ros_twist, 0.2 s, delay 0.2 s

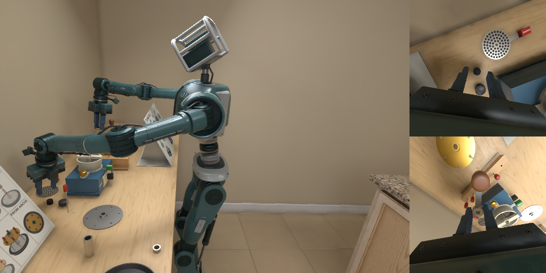R 530 -62 222, 8 14 -99, -87 48 0, 24. L 633 259 69, 22 -15 -96, -56 -83 0, 42. Base. Camera 138 1088 606, -11 -94 -33, -99 9 8

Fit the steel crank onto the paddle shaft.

right_twist: {linear: {x: -0.004, y: 0.245, z: -0.015}, angular: {x: -0.01, y: 0.01, z: 1.10}}
right_gripper: {position: 0.000}
left_twist: {linear: {x: 0.000, y: 0.000, z: 0.000}, angular: {x: 0.00, y: 0.00, z: 0.00}}
left_gripper: {position: 0.042}
cmd_vel: {linear: {x: 0.000, y: 0.000}, angular: {z: 0.00}}
